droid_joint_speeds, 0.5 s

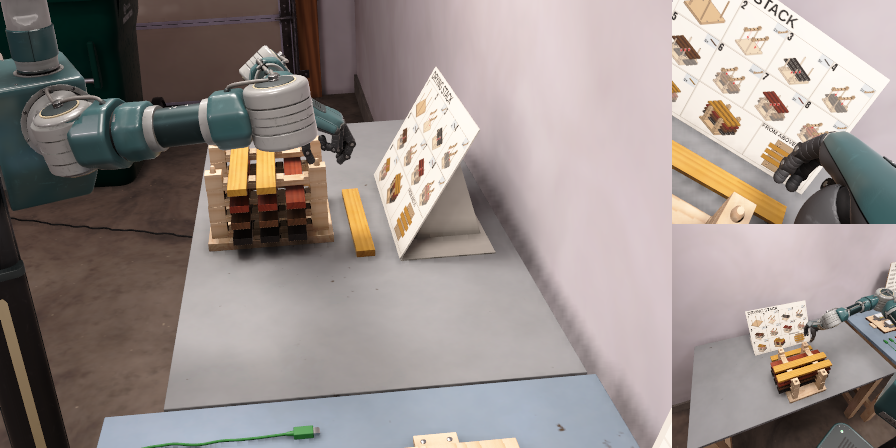R joints 101 40 -99 117 58 -85 104, 543 -72 191, 5 11 -99, 93 -38 0, 41, tips 15 18 124, 24 75 125, 6 75 125, -10 41 64, -22 40 58. Torso joints 665. Base. Camera -91 -1406 796, 39 80 -46, 89 -46 -5

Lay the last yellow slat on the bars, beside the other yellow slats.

[-0.35, 0.34, -0.13, -0.16, -0.41, 0.55, -0.14, 0.57, 0.000, 0.000, 0.000, 0.000, 0.000, 0.000, 0.000, 0.000, 0.000, 0.000, -0.002, 0.002, 0.001, -0.003, 0.004, 0.005, 0.000, 0.000, 0.000]
